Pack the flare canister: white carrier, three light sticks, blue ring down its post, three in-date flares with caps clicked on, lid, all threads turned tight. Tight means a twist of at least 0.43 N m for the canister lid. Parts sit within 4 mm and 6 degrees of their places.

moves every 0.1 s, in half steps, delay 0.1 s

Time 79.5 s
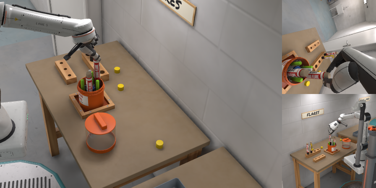C541 R458732583543585530443500582008t521546676i522587678m510564589r485561579l469560572e357649512

R499560496
R499550496
R499534498t501507498i501492498
Rt500502499i500497499
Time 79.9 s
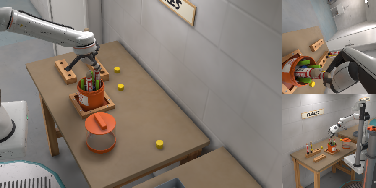C541 R458744583543585530443500582008t521546676i522587678m510564589r485561579l469560572e361649513

R498498499t500499500i500501500
R498492499t500499500
R499492498t500499500i500502500
Rt500498500i500502500
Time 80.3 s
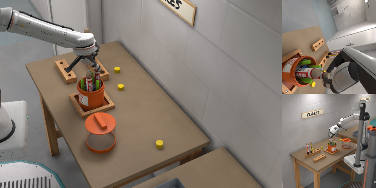C541 R458744583543585530443500582011t521544676i522589678m510564589r485561579l469560572e361649513

Rt500494500i500506500m500499502r500499502l500499502
Rt500490500i499509500m499501505l500500504
Rm499500507r500497508l500498505
Rm500496508r500498505l502497508
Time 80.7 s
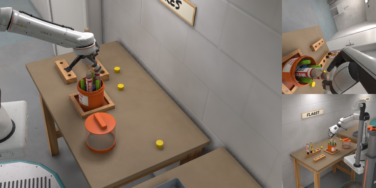C541 R458744583543585530443500582023t521536676i521596678m509564593r485560582l468559575e361649513

R498494499i500501500m500498509r501496506l501498505
R499474498500496500500t501499500i500501500r501498505
R500448500500492500500m500502505l500500502
R497426509500486500500m500500503r500500503l501500502
